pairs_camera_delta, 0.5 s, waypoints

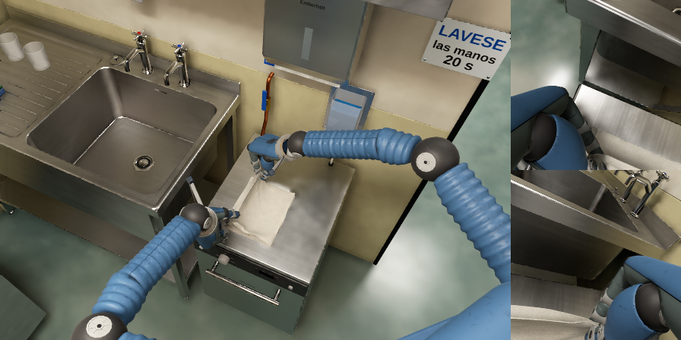R 25 11 1567, -2 61 79, -63 -63 46, 0, tips 27 63 199, 32 87 201, 11 72 101, -19 69 90. L -84 166 1447, 64 -10 76, 58 -58 -57, 0, tips 26 -60 198, 30 -86 200, 11 -72 101, -19 -69 90. Camera 1335, 2 -60 -80

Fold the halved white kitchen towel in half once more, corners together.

R: position x=-18 y=+9 z=+29 rotation rx=-2.3 ry=+3.3 rz=+1.0 thumb thumb_x=+1 thumb_y=+24 thumb_z=-9 index index_x=+3 index_y=-26 index_z=-10 middle middle_x=+0 middle_y=-1 middle_z=+1 ring ring_x=+0 ring_y=+0 ring_z=+0 | L: position x=-21 y=+9 z=+24 rotation rx=-5.4 ry=-3.4 rz=-4.8 grip=+1 thumb thumb_x=+2 thumb_y=-21 thumb_z=-8 index index_x=+4 index_y=+20 index_z=-8 middle middle_x=+0 middle_y=+0 middle_z=+0 ring ring_x=+0 ring_y=+0 ring_z=+0
